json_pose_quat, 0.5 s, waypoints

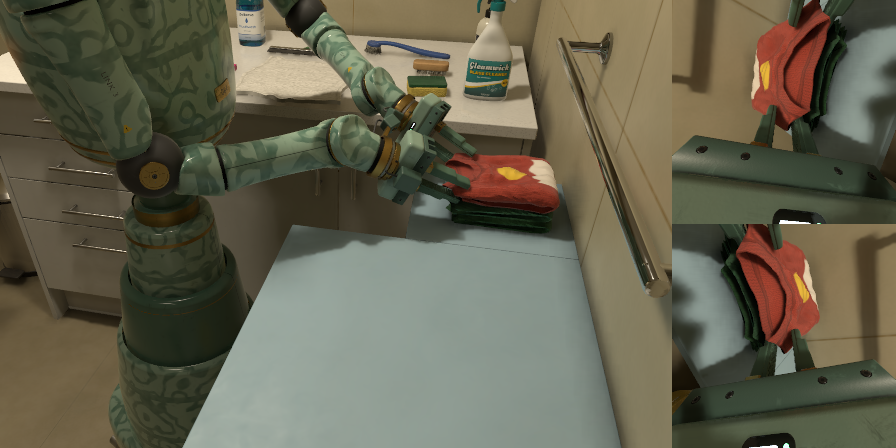R 551 -26 60, 89 19 -41, 42 -3 91, 22. L 559 91 61, 86 -32 -40, -42 1 -91, 22. Base. Camera 525 -867 539, -17 81 -56, 98 21 0
{"right": {"position": [0.551, -0.026, 0.060], "rotation": [0.315, 0.566, 0.619, 0.444], "gripper": 0.022}, "left": {"position": [0.559, 0.091, 0.061], "rotation": [0.280, -0.525, 0.653, -0.469], "gripper": 0.022}, "base": [0.000, 0.000, 0.000]}

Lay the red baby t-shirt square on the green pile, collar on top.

{"right": {"position": [0.469, -0.043, 0.078]}, "left": {"position": [0.481, 0.120, 0.079], "rotation": [0.280, -0.525, 0.652, -0.469]}}
